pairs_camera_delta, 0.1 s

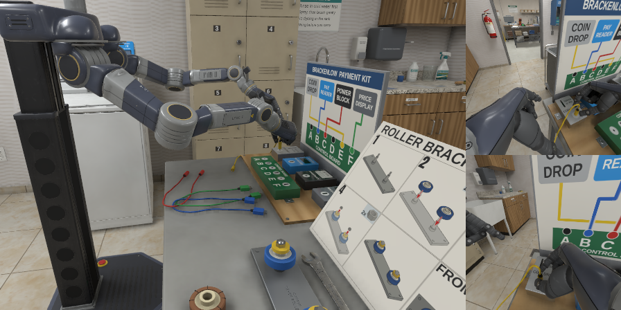R 181 -58 1133, -5 50 86, 99 -10 11, 7, tips 15 31 125, 16 61 126, 7 45 63, -10 43 56, -22 41 51. L 142 -152 1229, 6 97 -25, -99 4 -10, 72, tips 15 12 123, 15 -106 124, 6 -44 75, -10 -40 66, -21 -39 60. Base. Camera 426, 0 -94 -35

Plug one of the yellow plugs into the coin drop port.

R: position x=+0 y=+0 z=+1 rotation rx=+0.0 ry=+0.4 rz=-0.1 grip=+2 thumb thumb_x=+0 thumb_y=-2 thumb_z=+0 index index_x=-1 index_y=+3 index_z=+0 middle middle_x=+0 middle_y=-1 middle_z=+6 ring ring_x=+0 ring_y=-2 ring_z=+6 little little_x=+1 little_y=-2 little_z=+4 | L: position x=+0 y=+0 z=+0 grip=-1 thumb thumb_x=+0 thumb_y=+0 thumb_z=+0 index index_x=+0 index_y=+0 index_z=+0 middle middle_x=+0 middle_y=+1 middle_z=+1 ring ring_x=+0 ring_y=+0 ring_z=+0 little little_x=+0 little_y=+0 little_z=+0 | base forward=+0 left=+0 turn_left=+0.0
